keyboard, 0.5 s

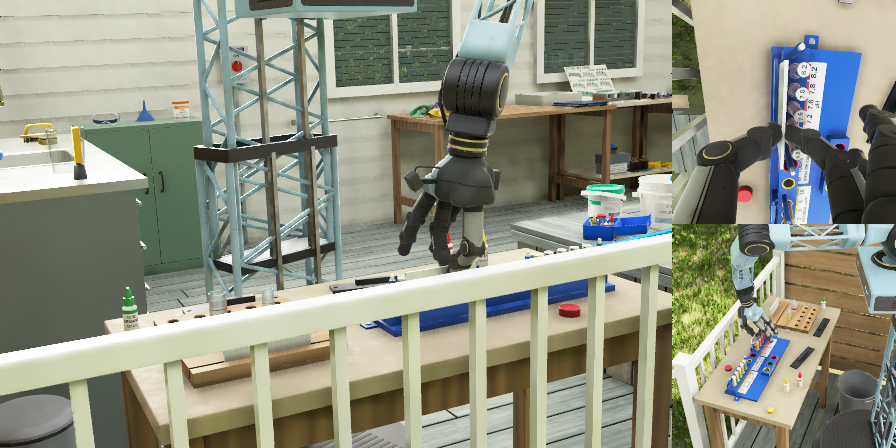R 166 333 1203, -14 99 8, -40 -13 91, 0, tips 0 -13 175, 30 96 176, 0 8 177, -30 95 176. Camera 432, -1 21 98, 100 5 0

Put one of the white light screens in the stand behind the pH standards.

> r3 thumb 0 -18 8 middle 0 28 15
